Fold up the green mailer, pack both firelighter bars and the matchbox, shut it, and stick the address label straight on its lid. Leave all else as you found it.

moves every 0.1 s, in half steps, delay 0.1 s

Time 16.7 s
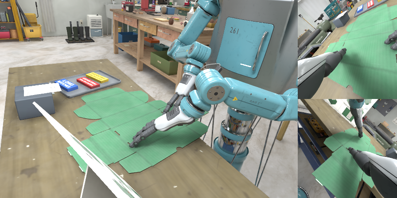C527 R541601429514599504429513430030t555604575i527643597m502655599e541567515 L520601373512599507599488501029t556396574i527357597m504347603e608563374

Rm505489512 L501512496
R504500501m505489512 L501500496m495506506
R502484501508498492500m506488512 L501484498m496505505
R486464494506496492500 L517462508501496489500m497504505
R463448485505492495500 L539446522500492492500m498502503
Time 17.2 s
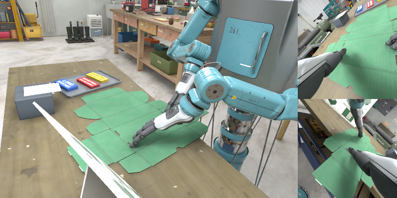C527 R541599429515599505430514431028t555604575i527643597m506651605e540567514 L520599373515599507599485501028t556396574i527357597m501350605e607563373

R431450475503490497500m499502498 L563450541501488496500m503497498
R406466468502488499500m496508493 L583468554501486498500m505496495
R394478463502486499500m496509492 L595480561501486498500m505496495
R394480461500484500500m497506494e448456471 L598482562499486498500
R399480463500486500500 L593482560499486498500
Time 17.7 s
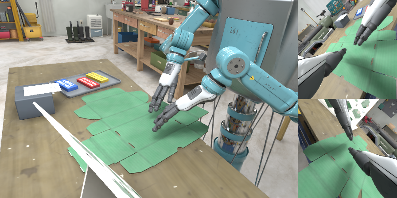C527 R522589422516598509437518424028t555604575i527643597m505650605e529559506 L538589384516598509598483511029t556396574i527357597m503348603e618568376

R406482468498488501500m500501498 L584484556501488498500
R429486474498490501500m500501499 L566488544501490498500
R452492482498494501500 L546492531
R475496490 L525496516500498500500
L508500506500498500500
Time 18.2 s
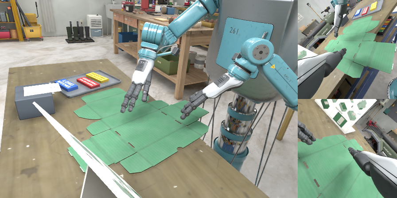C527 R501585414516598511445518418029t555604575i527643597m504654602e521550498 L557585397516598510596482521030t556396574i527357597m504347602e632572382

hold
R500502500 L500500500
L500500500
R495510497500498500500 L497508505
R492520492 L494518514
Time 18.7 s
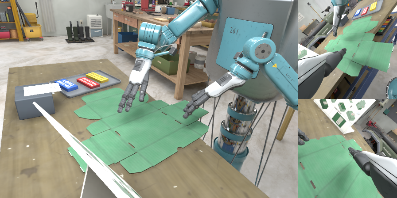C527 R499585414516598510445517418029t555604575i527643597m504654602e520549498 L558585398515598511596483522030t556396574i527357597m504347602e633572383

R486534485500498500500 L488532526500498500500
R481544482500498500500 L484542533500496500500
R484544486 L487544528
R491536490501498502500 L493538519
R497532497 L496534509
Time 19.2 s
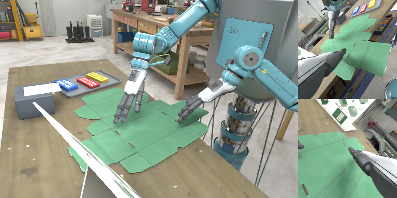C527 R496594410516598511447518417029t555604575i527643597m504654602e522550494 L555593404516598511596482523030t556396574i527357597m504347602e634573387

R499532498 L499532504
R500530500 L500530500
R500526500 L499526498
R501520502m500499501 L501520498
Lm500502502
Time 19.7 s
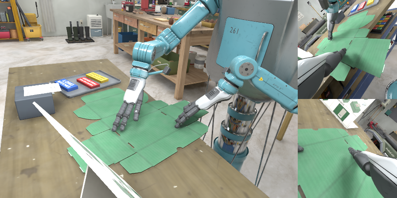C527 R495601409514599510447516417031t555604575i527643597m504656598e524551493 L555600405514598510596484524031t556396574i527357597m504344599e637573389

Lm500502503
R501510502m500495506 L500510500m500505507
hold
R509512502m501494507 L504510493m500505507
R520516505505502495500m501493508 L510512485m500508509
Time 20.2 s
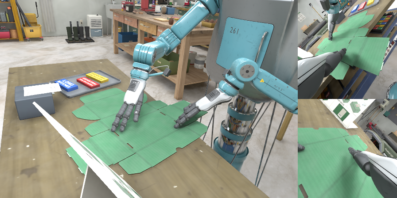C527 R495601409513599509447514416031t555604575i527643597m504658596e524552494 L555601405512599510596486524032t556396574i527357597m505342597e639573389

R527516522505504495500m502491511 L519512470m499508510
R527514545507504494500m503489513 L523510456502502491500m496509511
R520512559507506494500m502488514 L517510448502504491500m495510511
R514512565507508494500m500487515 L506510445m495511512
R512512567509508495500m498486515 L493512444501502489500m494511512
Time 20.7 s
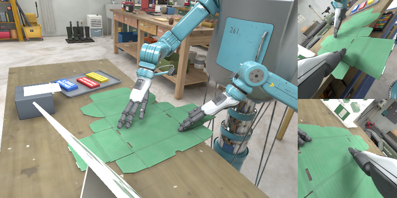C527 R500602416513599507444513418032t555604575i527644596m507659595e526556502 L558602398512599510597487521032t556396574i527357597m510343597e644571383

R516512566509506495500m497486516 L481512447503502489500
R524512564509506494500m496486516 L474512449503502489500m489510511
R529514560509508494500m496486516e506504552 L467512455501502489500m488510511
R534514557509508494500m495486515 L460514461501502489500m488511512
R540514553509508494500m494486515 L456514468501502487500m490511512
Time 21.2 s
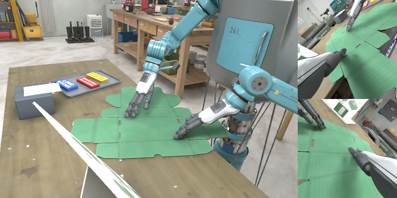C527 R505602431513599506440513421031t555604575i527643597m508657598e528558518 L552601386511599509598487515031t556396574i527357597m509345600e639569376

R545514550508506492500 L452514476501504487500m489511512
R548514547508506492500m496485516 L450516483503504487500m489511511
R553516542510506491500m497484516 L448518491503504487500
R555516535510506491500 L450518499502504485500m492511510
R560516529510506491500m500483517 L450518505502504485500m494509508
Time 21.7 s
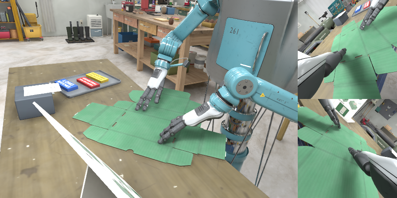C527 R516602442513599505436512424031t555604575i527643597m502657598e533559530 L539601381511599507599489510029t556396574i527357597m502347603e627568373

R563516524508506492500m501482518 L451518509502504485500
R557516520508506492500m502481518 L458520512504504484500m496508507
R547514514m502480519 L468520511504504484500m500508507
R532514510m503479519 L483520507m502507507
R517516508509500489500 Lm504507508
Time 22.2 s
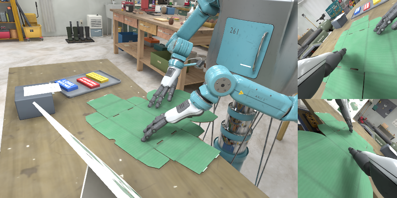C527 R529602446513599504432511428030t555604575i527643597m499655599e540562534 L527601383511599507599489505029t556396574i527357597m496349603e615567375

Rm504479518 Lm505508508
Rm505479518 Lm505507508
R508516506m505479519 Lm506506507
R508504506m506479519 Lm506506507
R505490505m507478519 Lm504505506
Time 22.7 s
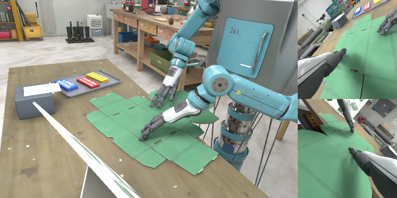C527 R530601446513599504431511428030t555604575i527643597m500654601e541562534 L526601383511599507599489506029t556396574i527357597m499348603e614567375

R482484495m507480516 Lm505506507
R452484484508496492500m505483513 Lm505506507
R429490476507494494500m502487509 Lm506507507
R415500469505494495500m500496503 L501516502m506506507
R413504470505494495500m500502499 Lm507507507
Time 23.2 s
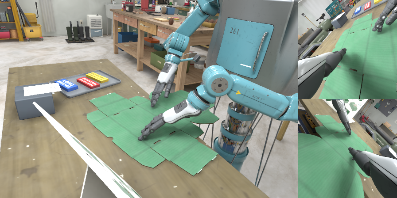C527 R522596443515599507434515427019t555604575i527643597m510632619e535561530 L526601383511599507599488506030t556396574i527357597m501346601e614567375

R420506472503496497500m499506496 Lm507508508
R440516479m498511493 Lm507509509
R465528487503498497500m498514491 Lm507511512
R483538492m497515490 Lm508510511
R493546498m496514490 Lm507511512
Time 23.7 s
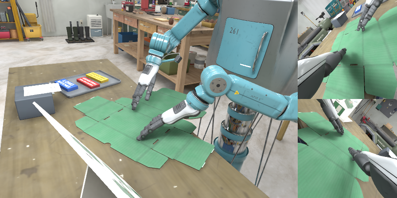C527 R506597437514599507436514424020t555604575i527643597m509634618e529558523 L526601383513599507599487507031t556396574i527357597m503344598e613566375

R498542501m496513490
Rm495506495 Lm507512513
R499522502m494505494 Lm507513513
Rm494503496 Lm507513514
Lm506514514
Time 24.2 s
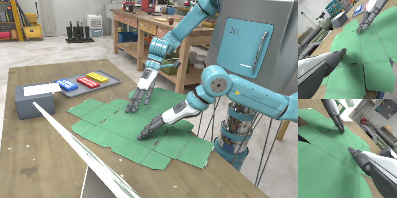C527 R505602436513599505436513424031t555604575i527643597m506657598e530559523 L526601383513599507599487507031t556396574i527357597m504344599e613566375

R506512507m496500500e493494496 L504516507m506514514
R516510512 L503516510m505515514
R528510517m498497503 L502516514m505515514
R535508522m499495506 L503516518m505514514
R539508522m501494508 L503518520
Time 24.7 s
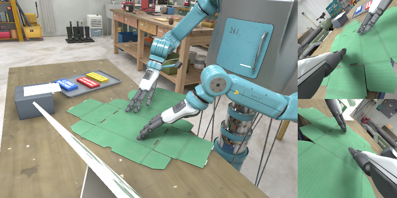C527 R508602438514599507437514424033t555604575i527644596m501661592e530559525 L525601383512599507599488507030t556396574i527357597m505346601e613566376

R541510520i500499502m501494508 L503518518
R540510516m502494508 L504518515
R535510515i500499501m503493508 L504518514
R524510512i500501499m503493508 L505518511m504513512
R513512509i500502498m504493508
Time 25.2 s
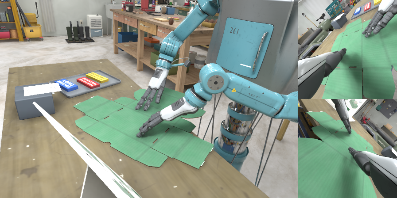C527 R517602442514599506436514425032t555604575i527643597m498658596e534560530 L524601386511599507599488507030t556396574i527357597m505347602e612567377

Ri500501498m505492508
Ri500502497m505493507
Rm506493507
R505498503i500501499m506493507
R505480503i500499500m507491509 Lm504512511
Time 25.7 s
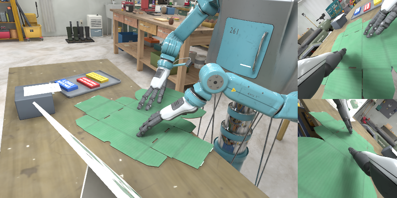C527 R518602443514599506436514425032t555604575i527644597m501658594e534560530 L524601387511599507599488507030t556396574i527357597m505347603e612567377

R495456497i500502497m506491509
R483438490i500501498m503493507 Lm503512511
R456450475501498498500i500500499m498499503
R431478459501496498500i500499501m497502500 L505518505
R418496450500496500500
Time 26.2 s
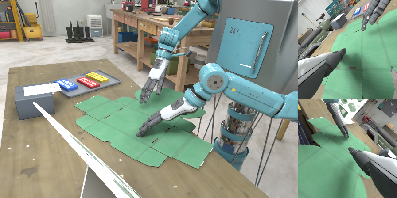C527 R514591441516598509437517424027t555604575i527644596m508648605e529557525 L524601387512599507599488507030t556396574i527357597m504347602e612567377

R415500448500496500500m498502498
R418500452500496500500m499503498
R424502457
R443514468499498502500
R466528480
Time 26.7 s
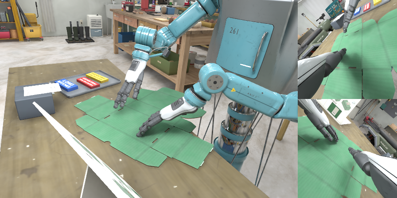C527 R493591428517598510440518422029t555604575i527644596m504653602e521552510 L524601387511599507599488507030t556396574i527357597m504347602e612567377

R485540492
R495544497
R500542500
R498538501 Lm504511512
R499528502m500499500
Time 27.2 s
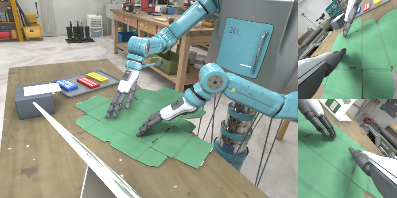C527 R489599425516598510440517422030t555604575i527643596m505654602e522553506 L524601387511599507599488507030t556396574i527357597m504347602e612567377

R501520502 Lm504511512
Rm499496504 Lm504513513
Rm499498503 Lm504515514
Rm499498503 Lm504512511
R509512510m499497504 L507520504m504514513
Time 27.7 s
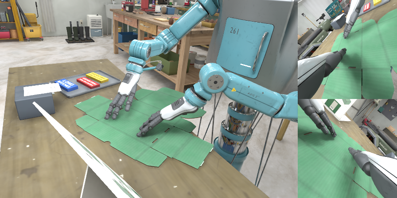C527 R489602425513599507440514421031t555604575i527643596m505657597e524554507 L524601387511599507599488507030t556396574i527357597m504347603e612567377

R520512519m499495506 L510520506m504512511
R533510530 L515518508m504511510
R542508538m500493509 L517518510
R546508539m500492510 L520516511
R545508537m501491511e509504539 L522516511
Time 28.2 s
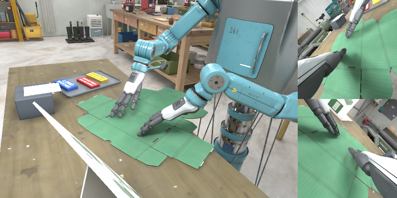C527 R494602430514599507440514421032t555604575i527644596m503659594e526556514 L526601388512599507599488506030t556396574i527357597m505346601e613567377

R547508537m501490512 L520516511
R549510536m502490513 L518516512m501513513
R546510533m502489513 L515516510
R539510529m502488514 L515516508m500514514
R528510519m502487515
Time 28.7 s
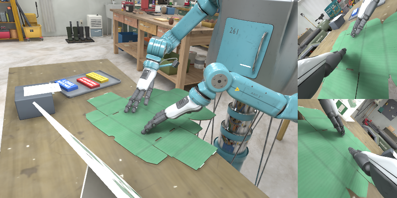C527 R505602438513599507440514421032t555604575i527644596m504658596e529558524 L528601390512599507599487506031t556396574i527357597m507345600e616568378

Rm501486515 Lm500515514
Rm501485516 Lm499515514
Lm499515515
Rm501485516
R506500507m501484516 L509504502m499515515
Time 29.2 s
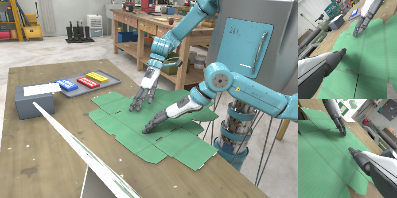C527 R508601440513599507440513421031t555604575i527644596m504656598e531558527 L529601391512599507599488505030t556396574i527357597m506346601e616568378

R506484507 L508488500m498515515
R511468518m501485514 L513470488501498489500
R517458533505504495500m500487511 L520456474502496491500m498513511
R522470542503508497500m499497502 L525466464500494494500m498504503
R524496543503508497500m499507494 L528490459501494496500m500491491
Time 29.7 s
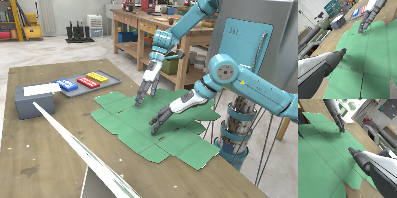C527 R511594444515599508439516423022t555604575i527644596m506639615e529557529 L532594387516598508598484507023t556396574i527357597m504361616e616567376

R517524531501506498500m499511491 L521518469501496498500m500486487
R506538513m499510491 L509536487499498498500m501488489
R501540504m500507492 L501540498m501494494
R500536500m500502498 L500536500
R500528500m500501498 L500524500m500501500
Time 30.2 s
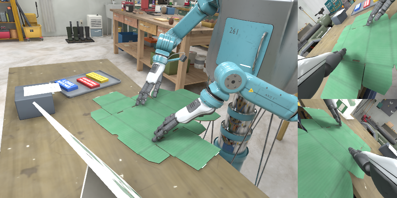C527 R514600449516598507436516425030t555604575i527644596m505654601e533557536 L536599382516598509598483510030t556396574i527357597m505346601e620567374

Lm500501501
Rm500497504 L500512500m500504504
Rm500496506 Lm500503504
Rm500495507
R502510501m501495506 Lm501503504
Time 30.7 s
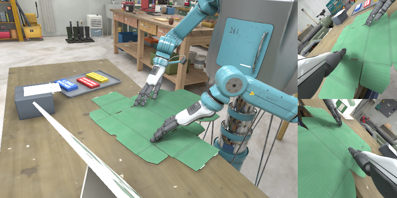C527 R513602449514599506435514425032t555604575i527644596m504658596e535558537 L536601382514599508598485510032t556396574i527357597m504343597e622568374

R513510501m501495507 L496508499m501505506
R528510503m501494508 L491508496m501506507
R542508503 L486508494m501506507
R552508502m503491511 L481508491m501506507
R552510500m504491511 L481508493m500506508
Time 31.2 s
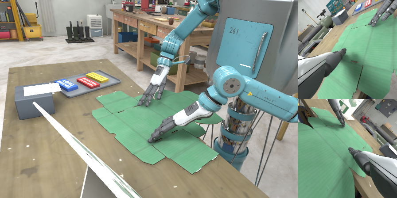C527 R519602450514599506435514425032t555604575i527644596m502659595e536559537 L533601381514599508598485510031t556396574i527357597m505344598e621568374

R546510500m505490512 L484510496m499506508
R532508502m505489512 L491510498m499507509
Rm506489513 Lm499509511
Rm505488513 Lm498509510
Rm505487514 L502510499m498508509
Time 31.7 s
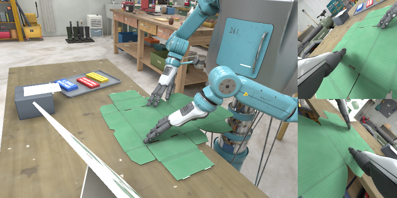C527 R526602450514599506435514425031t555604575i527644596m503657597e540561538 L530601380513599508599486510031t556396574i527357597m506345600e617567374

Rm505486514 Lm498509509
R506498500m504485515 L504508499m498507508
R506482500 L504500499m498508508
R493460489m502486513 L504490499m498509509
R476442473504500499500m501488510 L502478499m498509509
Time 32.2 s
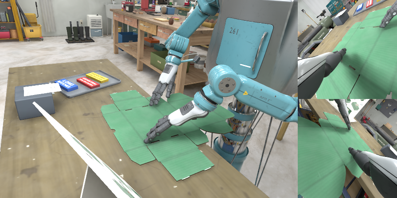C527 R526598450515599507435515425026t555604575i527644596m507647608e539560537 L530600380514599508598485509030t556396574i527357597m505347602e617567374

R453448449501504504500m498501499 L503466503501498496500
R433470429499506504500m497509493 L500454508500498500500m499502502
R422482418498506507500m497511491e463488417 L500452523498496507500m501495495
R419486416496506507500m498507493 L500456539494492514500m501493493
R420486418496508509500m499505495 L502462551493490519500m501494493
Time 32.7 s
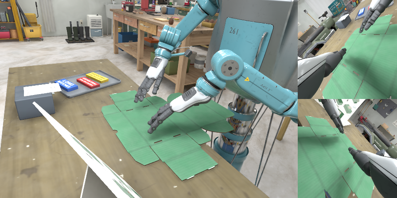C527 R510589433512599506432512428028t555604575i527644596m505650606e530559520 L530589383512599507598488512027t556396574i527357597m504351607e615566373

R422486418494508510500 L503464555491490521500
R421486416494506510500 L502468551491492521500
R419486416494506510500 L501474548493492519500
R422488420496508509500 L501478541494492516500
R428488426496508509500 L501480535495494514500e501506512
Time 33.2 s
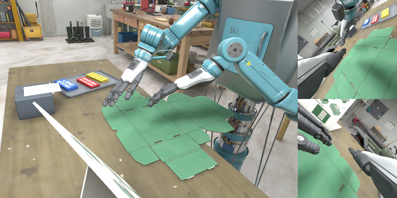C527 R489585411505600502427505432030t555604575i527644596m504654602e523552497 L530581397493600500597507521030t556396574i527357597m504347602e617569381

R445492443496504509500 L501486525496496509500e499500496
R463494462496502507500 L500492515497498505500e497496490
R480498481497502505500 L501496510499500502500e498498494
Le501500498
hold
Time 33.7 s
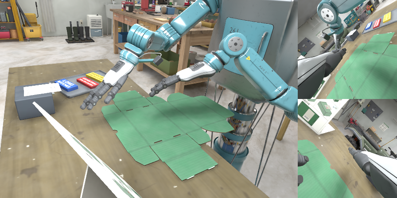C527 R478583399500600500424500435030t555604575i527644596m504654602e522545483 L530578402486599497596514524030t556396574i527357597m504347602e617570382

L499500498500500500500
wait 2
Lt501501501i500501501
Lt515514509i498507509m500504505
Lt523541526i496520518m500516514
Lt507570542i495529522m500534521
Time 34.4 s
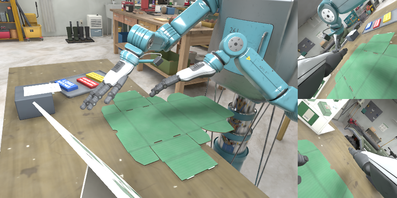C527 R478583399500600500424500435030t555604575i527644596m504654602e522545483 L530578401486599497596514524033t563403579i526360601m504349604e617570382

Lt468589543i496528518m500534516
Lt445579527m500527510
Lt453550509i499510505m500516504
Lt471525498m500509502
Lt488511497
